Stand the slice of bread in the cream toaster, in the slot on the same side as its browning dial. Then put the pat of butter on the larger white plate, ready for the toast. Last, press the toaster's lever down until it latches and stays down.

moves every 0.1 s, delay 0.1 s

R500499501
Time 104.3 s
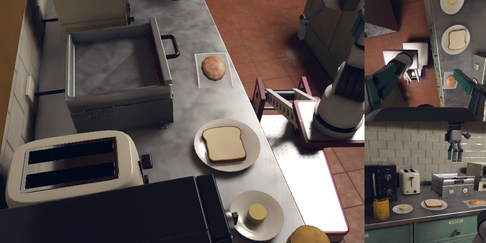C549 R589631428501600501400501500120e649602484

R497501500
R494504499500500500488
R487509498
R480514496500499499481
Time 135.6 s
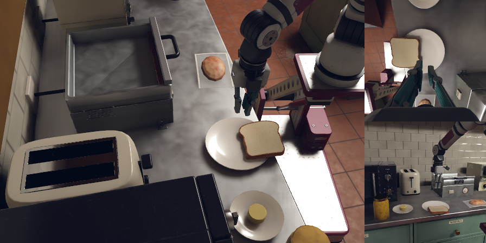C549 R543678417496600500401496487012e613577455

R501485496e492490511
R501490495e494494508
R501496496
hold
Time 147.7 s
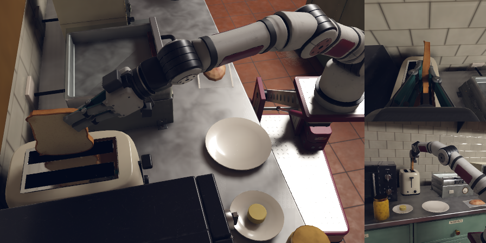C549 R447641372413547485484500599010e576624425

R499517500500500497500
R500516500500500497500
R500516500500500497500
R500516500501500497500
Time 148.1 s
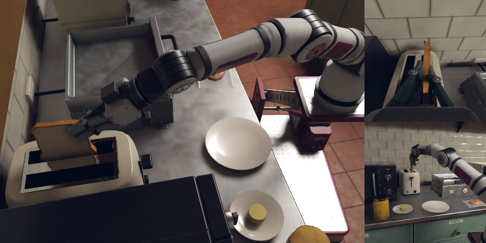C549 R446649372415551486484500599010e574627424

R500515501501500497500
R500513501
R500509501500500499500
R500507500500500498500
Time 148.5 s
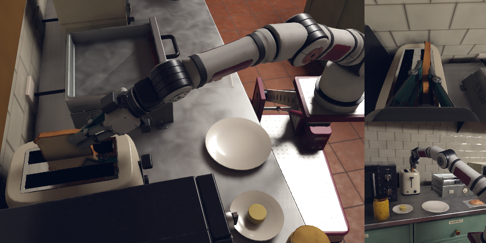C549 R446656372417554486484500599010e572629424

R500504501
R501502501500500499522
R502499500500500500500
hold
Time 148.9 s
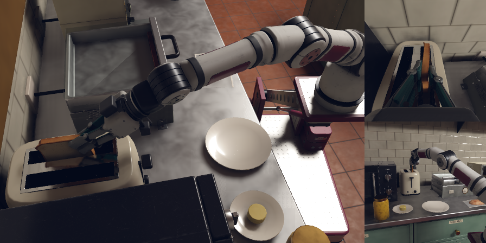C549 R445659371418556486484500599032e571631424

R501498501
hold
hold
hold
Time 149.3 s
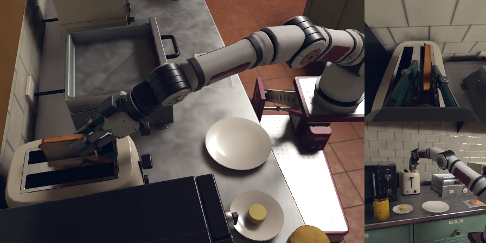C549 R445659372418556486484500599032e571631424

hold
hold
hold
R502497500
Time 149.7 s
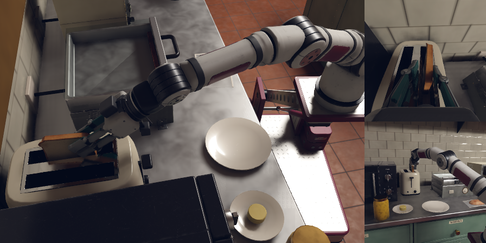C549 R445659372418556486484500599032e571631424

hold
hold
hold
hold
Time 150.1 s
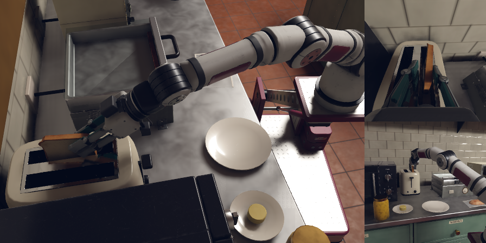C549 R446658371418556486484500599032e572631424

R505496502
R509493503
R515489503
R520487503
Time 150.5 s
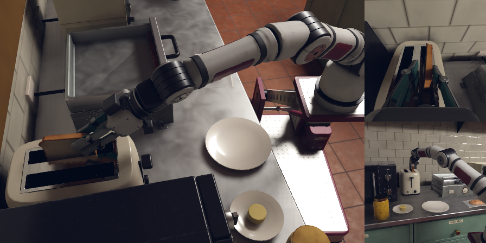C549 R449657372418556486484500599032e575625424

R527484504501499499500
R534483506502498498500
R540485507503497496500
R545488508504495494508
